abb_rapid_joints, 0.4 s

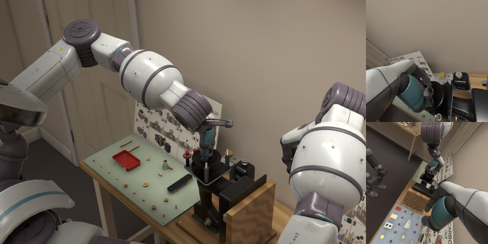R joints 126 65 -78 89 116 -94 -55, 686 -416 1168, -2 -17 -99, 10 98 -17, 4, tips 22 40 153, 24 76 155, 8 54 93. L joints 137 14 -101 106 77 -104 128, 670 -84 1077, 0 1 -100, -77 -64 -1, 23, tips 22 -33 153, 35 -78 155, 9 -75 154. Torso joints 424. Base. Camera -111 -909 1948, 54 63 -56, 74 -67 -4
T_ROB_R: MoveAbsJ [126.1,65.4,-78.4,88.5,116.4,-93.9,-55.3], vmax, fine, tool0;
T_ROB_R: g_MoveTo 4.1;
T_ROB_R: Set_thumb [21.7,40.5,153.0];
T_ROB_R: Set_index [23.8,75.5,154.9];
T_ROB_R: Set_middle [8.5,54.4,93.1];
T_ROB_L: MoveAbsJ [136.8,13.7,-100.6,106.0,76.9,-103.9,128.2], vmax, fine, tool0;
T_ROB_L: g_MoveTo 23.3;
T_ROB_L: Set_thumb [22.1,-32.8,152.9];
T_ROB_L: Set_index [35.5,-77.9,155.0];
T_ROB_L: Set_middle [8.8,-75.1,153.7];
Set_torso [424.0];
Set_base [0.0,0.0,0.0];

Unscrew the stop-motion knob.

T_ROB_R: MoveAbsJ [126.1,65.3,-78.5,88.4,116.4,-93.9,-55.4], vmax, fine, tool0;
T_ROB_R: g_MoveTo 4.2;
T_ROB_R: Set_thumb [21.6,40.4,153.0];
T_ROB_R: Set_index [23.2,75.1,154.9];
T_ROB_R: Set_middle [8.5,54.5,93.4];
T_ROB_L: MoveAbsJ [136.8,13.5,-100.6,105.8,76.9,-103.9,128.1], vmax, fine, tool0;
T_ROB_L: g_MoveTo 8.3;
T_ROB_L: Set_thumb [28.7,-59.1,144.0];
T_ROB_L: Set_index [31.6,-62.0,149.0];
T_ROB_L: Set_middle [8.2,-64.8,148.7];
Set_base [0.0,-0.1,0.0];
